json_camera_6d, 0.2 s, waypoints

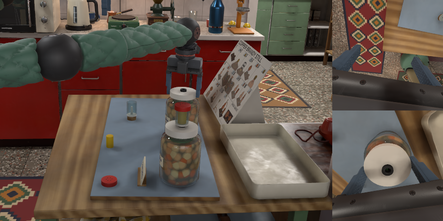R 58 -63 1499, -4 93 36, 97 13 -22, 90. L -247 -416 1821, -4 93 36, 0 36 -93, 110. Camera 661, 4 -93 -36
{"right": {"position": [0.058, -0.063, 1.499], "rotation": [0.253, -0.342, 0.905, 0.967, 0.126, -0.222], "gripper": 0.090}, "left": {"position": [-0.247, -0.416, 1.821], "rotation": [0.999, 0.035, 0.011, -0.003, 0.364, -0.931], "gripper": 0.110}}

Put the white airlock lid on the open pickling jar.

{"right": {"position": [0.059, -0.063, 1.499], "rotation": [0.253, -0.341, 0.905, 0.967, 0.128, -0.222], "gripper": 0.103}, "left": {"position": [-0.247, -0.416, 1.821], "rotation": [0.999, 0.036, 0.010, -0.004, 0.365, -0.931], "gripper": 0.110}}
